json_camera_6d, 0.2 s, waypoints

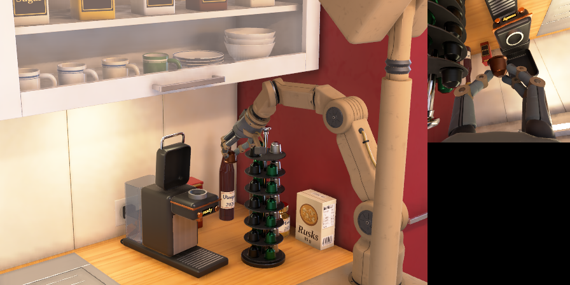R 47 22 1833, -43 62 66, -84 -1 -54, 16, tips 0 -16 122, 10 18 123, -10 11 121. Camera 1767, 0 -96 -28
{"arm": {"position": [0.047, 0.022, 1.833], "rotation": [0.329, 0.784, -0.526, -0.842, -0.008, -0.539], "gripper": 0.016, "thumb": [0.000, -0.016, 0.122], "index": [0.010, 0.018, 0.123], "middle": [-0.010, 0.011, 0.121]}}

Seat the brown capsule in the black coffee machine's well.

{"arm": {"position": [0.002, 0.045, 1.849], "rotation": [0.335, 0.787, -0.519, -0.831, -0.014, -0.557], "gripper": 0.001, "thumb": [0.000, -0.008, 0.119], "index": [0.010, 0.008, 0.120], "middle": [-0.010, 0.010, 0.121]}}
